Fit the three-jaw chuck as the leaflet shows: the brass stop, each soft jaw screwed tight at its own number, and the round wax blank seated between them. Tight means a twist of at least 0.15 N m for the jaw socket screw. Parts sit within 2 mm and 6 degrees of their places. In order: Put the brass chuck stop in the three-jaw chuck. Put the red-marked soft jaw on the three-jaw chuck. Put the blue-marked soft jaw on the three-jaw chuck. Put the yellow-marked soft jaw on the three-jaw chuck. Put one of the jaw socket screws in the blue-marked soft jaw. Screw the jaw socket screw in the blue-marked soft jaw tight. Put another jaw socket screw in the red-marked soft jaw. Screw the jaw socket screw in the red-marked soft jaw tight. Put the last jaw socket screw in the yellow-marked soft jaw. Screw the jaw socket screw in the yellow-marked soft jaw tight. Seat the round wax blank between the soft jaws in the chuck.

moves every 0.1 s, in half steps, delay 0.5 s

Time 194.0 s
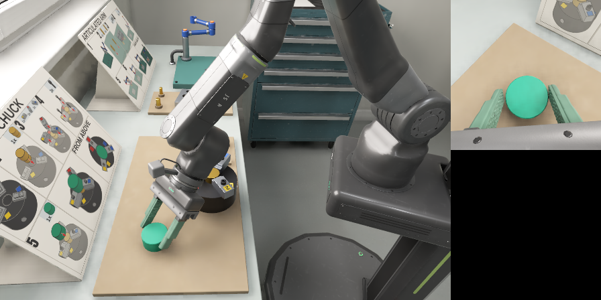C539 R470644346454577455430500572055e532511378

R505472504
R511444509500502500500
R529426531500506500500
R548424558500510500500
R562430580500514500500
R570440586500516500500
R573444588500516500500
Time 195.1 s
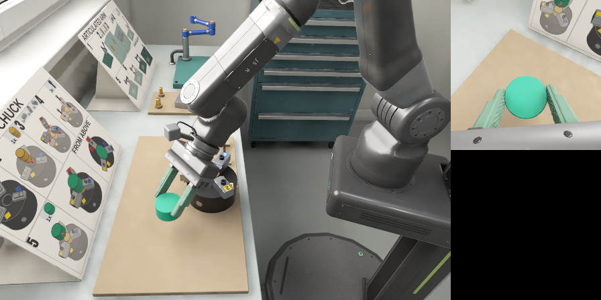C539 R479627357451577458435500576055e548497384

R517534521
R503530505501502498500
hold
R503500500500500500500
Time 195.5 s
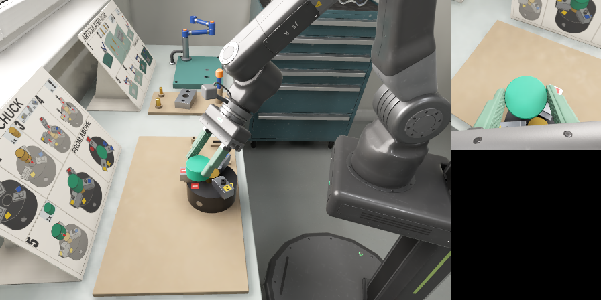C539 R494617376446576464445500583055e566487393

hold
hold
R502504501
R502508501
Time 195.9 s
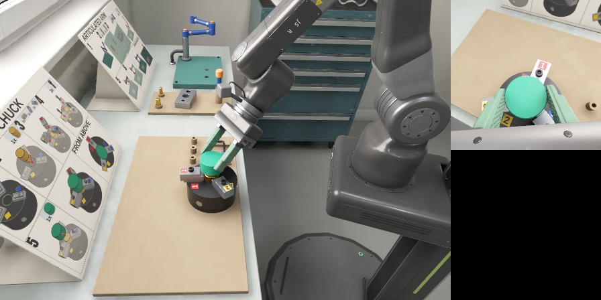C539 R499621383445577467449500586055e564488397

R502510501
R502510501
R503510500
R503510500
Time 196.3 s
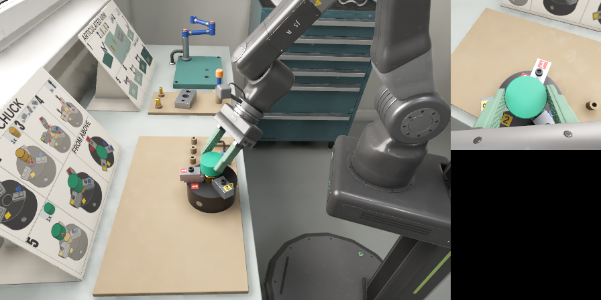C539 R499621383445577467449500586055e564488397

R503508500
hold
R500500500
R500498500
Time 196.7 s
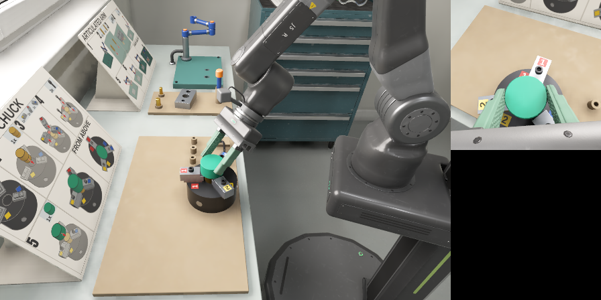C539 R499624383445577467449500586055e561489398

hold
hold
R503498500500500500511
hold
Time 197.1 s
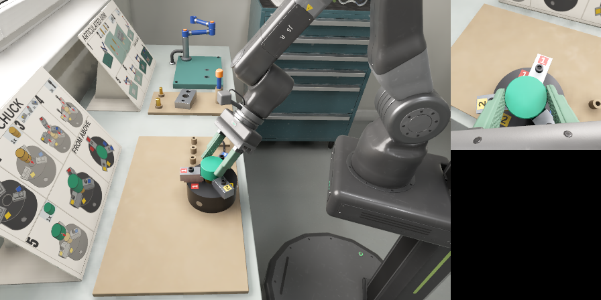C539 R499625383445577467449500586055e560490399

hold
hold
hold
hold
R509482505500500500505
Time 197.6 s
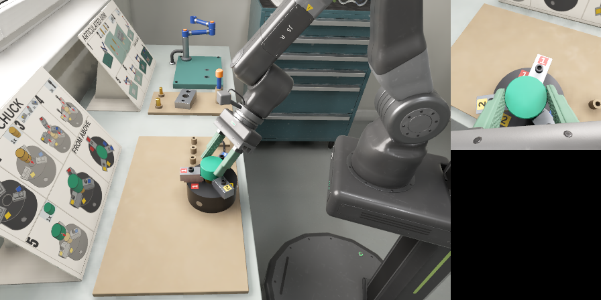C539 R499625383445577467449500586055e560490399

R517462511500500500519
R524440514
R526426513500500500518
R524420511
R518426509502500501507
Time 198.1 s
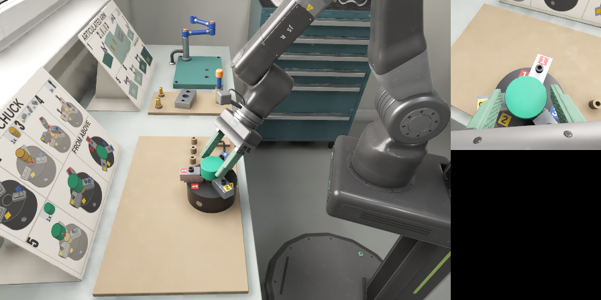C539 R499625383445577467449500586071e560490399

R509444507
R506462505
R503482502
hold
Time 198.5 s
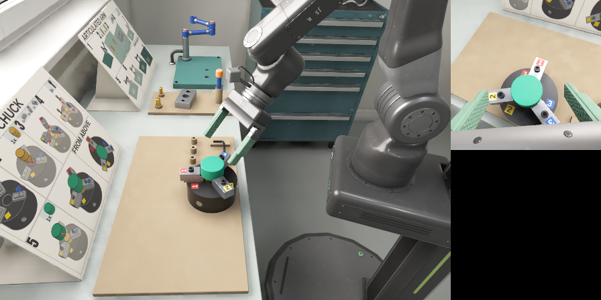C539 R504611386445577466448501586103e576483397

R500500500
hold
hold
hold
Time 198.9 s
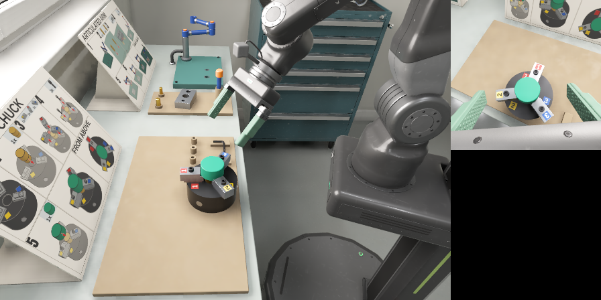C539 R506600387445577467448500586110e592480395

R500500500
R498500499
hold
hold
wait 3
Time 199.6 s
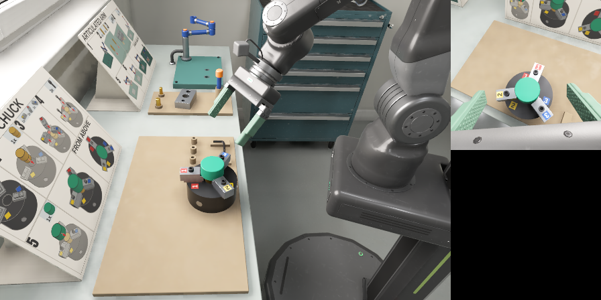C539 R506600387445577467448500586110e593480395

hold
hold
hold
hold
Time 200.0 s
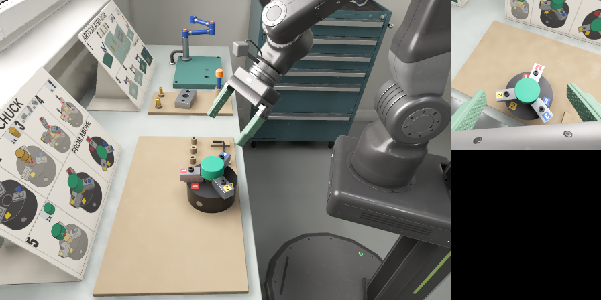C539 R506600387445577467448500586110e593480395

hold
hold
hold
hold
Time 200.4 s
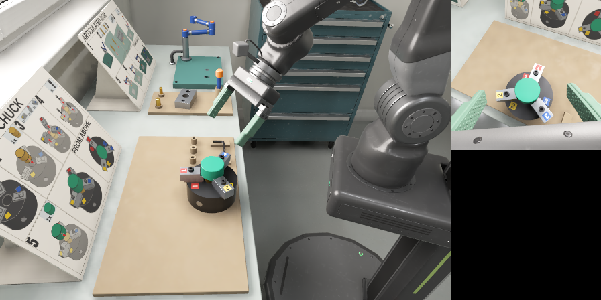C539 R506600387445577467448500586110e593480395

done
